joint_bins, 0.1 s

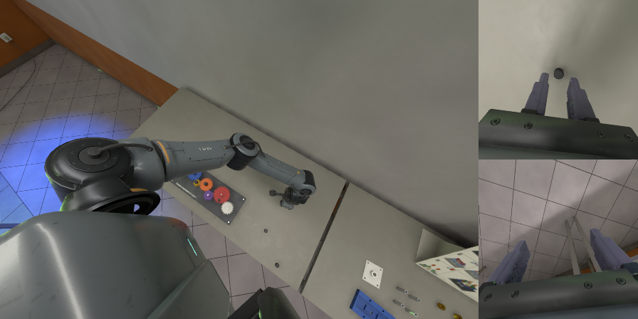R joints -37 90 -57 119 5 -29 88, 20 -441 95, 0 0 -100, 0 100 0, 94. L joints 54 -1 -94 51 -64 -24 78, 445 -12 59, -1 0 -100, 85 52 -1, 31. Torso joints 623. Base. Head 54 69. Camera 193 45 930, 21 29 -93, 81 -59 0

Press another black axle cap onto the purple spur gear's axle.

128 128 128 128 128 128 128 255 127 125 127 122 131 129 125 84 128 128 128 128 128 128
